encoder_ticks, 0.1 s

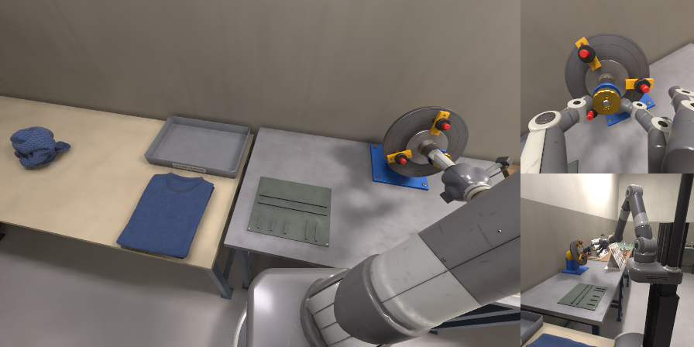R joints 66 22 2 130 95 59 -44, 475 -411 1118, 89 -18 -42, -40 -77 -50, 43, tips 0 -36 176, 30 108 169, 0 31 177, -30 107 169. Torso joints 834. Base. Head 0 54. Camera 13 157 1694, 59 0 -81, 0 -100 0
2802,2296,2065,3532,3134,2723,1548,43,0,-36,176,30,108,169,0,31,177,-30,107,169,834,0,0,2048,2047,2661

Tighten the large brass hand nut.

2808,2299,2071,3529,3134,2723,1816,28,0,-25,173,30,100,173,0,21,175,-30,99,174,834,0,0,2048,2047,2661
